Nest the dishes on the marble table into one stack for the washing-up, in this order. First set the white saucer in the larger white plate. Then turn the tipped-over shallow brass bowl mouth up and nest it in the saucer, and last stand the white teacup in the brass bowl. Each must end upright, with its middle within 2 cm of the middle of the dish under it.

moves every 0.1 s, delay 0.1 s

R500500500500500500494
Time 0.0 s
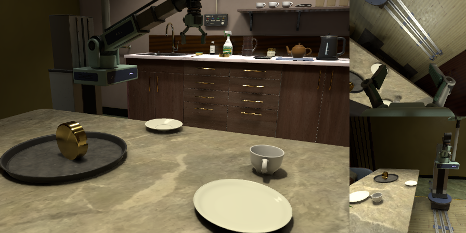C516 R518511611501600498590500543096e498463624

R497505495498504498500
R493513487496510494500
R489521480494515490500
R487525477492518488488
R487525477492519487500
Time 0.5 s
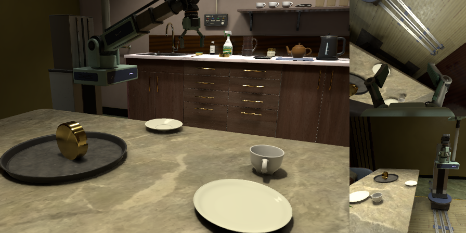C516 R516516605509599492595494530080e492468623

R488524477491519487500
R487523477491519487500
R488523477491519487489
R488522478492520487500
R488522478492520487500
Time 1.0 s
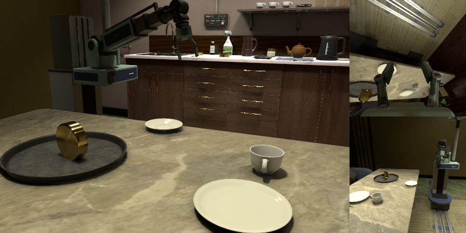C516 R511526596522595477597478505067e479479624

R488522479492520487500
R488521479491519487490
R488521479491519488500
R488521479491519488500
R488521479491519488500
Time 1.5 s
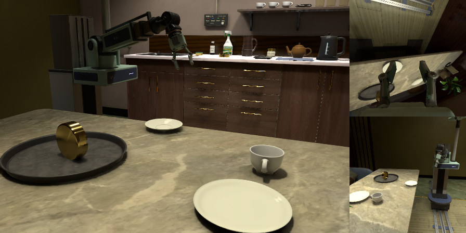C516 R506535587530586459590461482057e470491626

R488521479491519487489
R488521479492519487500
R488521480492519487500
R488521479492520487500
R487521479492520488490
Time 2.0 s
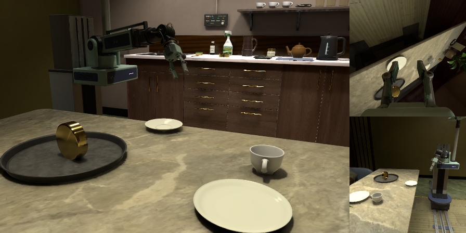C516 R501543579531575441574442465046e465504628

R487522479492520488500
R487522479491519488500
R487522478491519487500
R487522478491519487482
R486523477492520487500
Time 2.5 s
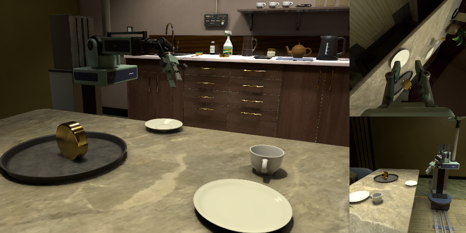C516 R496552569524562425551426456025e463517628

R486524477492520487500
R486524477492520487500
R485525476492519487500
R485526476492519487500
R484527475492519487500
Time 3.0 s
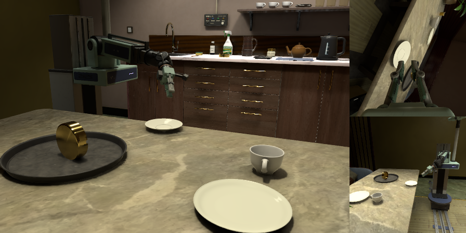C516 R490562560512549414524414454018e465530625

R484527475492520488500
R483527474492520488500
R487521479493516490500
R492513487
hold
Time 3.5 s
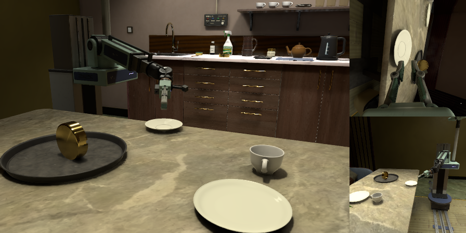C516 R485572550498539408500408461018e468543619

hold
hold
R500502500
R501512500
R503523499500501499500
R504530498
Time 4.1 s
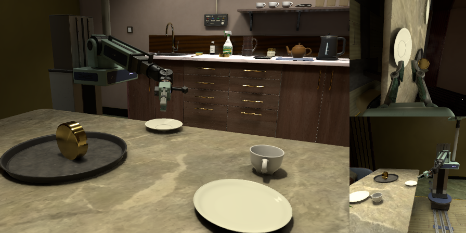C516 R484574550497539408499408461018e469546619

R505532496
R503525491
R502517486
R500508482
R499504482
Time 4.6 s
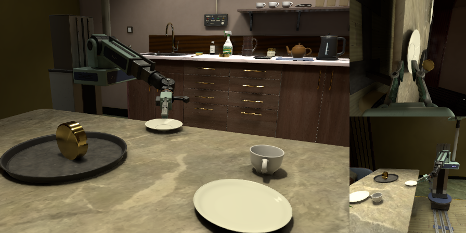C516 R486584547497539408498408461018e471554615

R499502485
R499502489
R500501494
hold
hold
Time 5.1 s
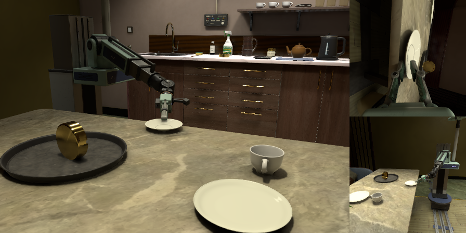C516 R486585542497539408498408461017e471555611

R500500499500500500482
hold
hold
hold
hold
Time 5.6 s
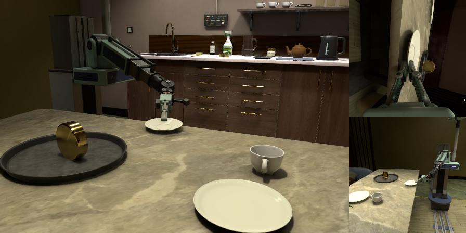C516 R486585542497539408498408461003e471555611

hold
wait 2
R500496500498500500500
R500491500496500500500
R501482497495500500500
R502475493495500500500
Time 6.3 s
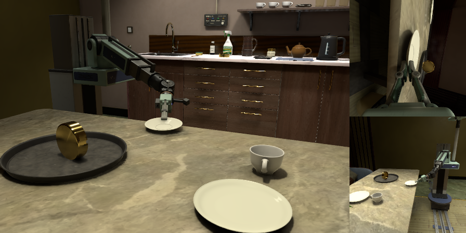C516 R486584542497537407498407463003e471554611

R503465487
R504459483497500500500
R505454480
R505455480498500500500
R504466486
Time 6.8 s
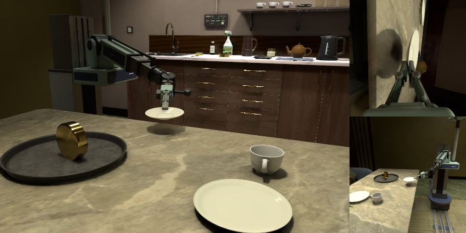C516 R487569536497534406498406466003e472542606

hold
R501493498
hold
hold
hold
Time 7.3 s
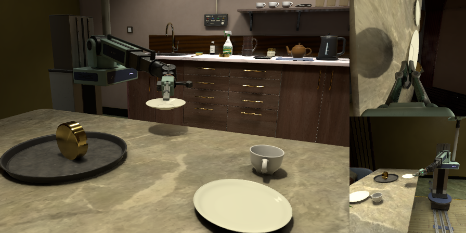C516 R488562533497533406498406467003e473539605

B505500500
B513500500
B524500500
B533500500
B542501500
B550501500
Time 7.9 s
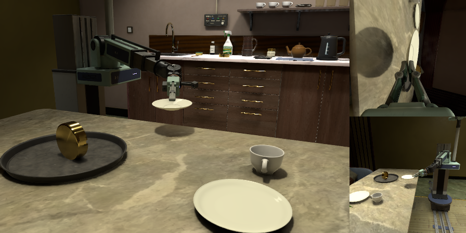C516 R498562529497533406498406467003e485539600

B557500500
B562500500
B567501500
B570501500
B572501500
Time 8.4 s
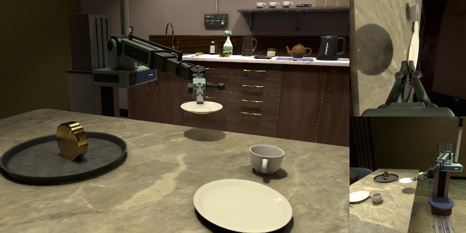C516 R527562517497533406498406467003e516539587

R500500500499500500500 B571501500
B570501500
B568500500
B565500500
B559501501
